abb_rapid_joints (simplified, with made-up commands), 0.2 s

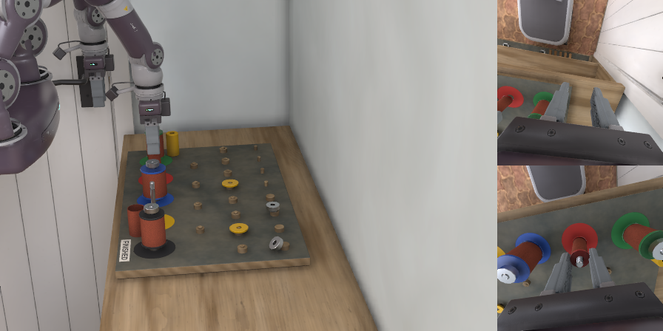R joints -46 31 36 80 0 33 46, 353 113 107, 1 0 -100, 0 100 0, 31. L joints 39 -2 35 135 -2 11 -38, 216 319 163, 0 1 -100, 0 100 1, 38. Torso joints 801. Base. Camera 428 -1650 798, 8 92 -39, 100 -10 -2
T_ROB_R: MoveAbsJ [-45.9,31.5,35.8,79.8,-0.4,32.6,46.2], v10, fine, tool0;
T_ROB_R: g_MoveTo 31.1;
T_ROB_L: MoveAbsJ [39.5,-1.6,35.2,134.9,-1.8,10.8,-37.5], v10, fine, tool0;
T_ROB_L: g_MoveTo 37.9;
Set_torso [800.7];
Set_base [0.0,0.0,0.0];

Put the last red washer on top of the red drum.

T_ROB_R: MoveAbsJ [-45.9,31.6,35.7,79.8,-0.4,32.6,46.2], v10, fine, tool0;
T_ROB_R: g_MoveTo 41.1;
T_ROB_L: MoveAbsJ [39.6,-1.5,35.2,134.9,-1.7,10.9,-37.6], v10, fine, tool0;
Set_base [-0.1,-0.1,0.0];
